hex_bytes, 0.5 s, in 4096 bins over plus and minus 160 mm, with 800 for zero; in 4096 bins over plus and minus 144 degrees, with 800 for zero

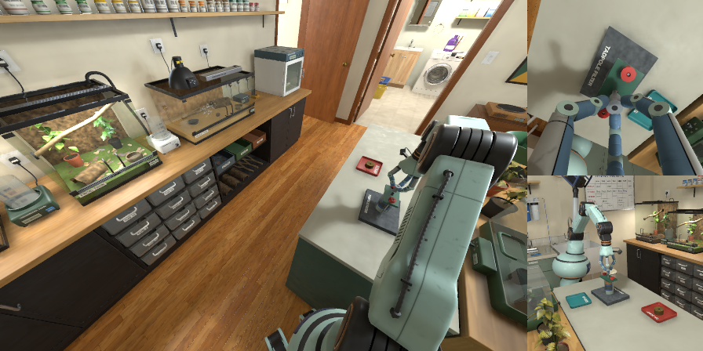R 580 552 516, -2 100 0, 84 1 -54, 20, tips 0 -19 146, 16 8 146, -15 9 146. Base. Camera 739, 0 69 73, 100 0 0

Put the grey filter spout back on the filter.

7FB7F78E2800800800F76800800800800800800800800800800800800
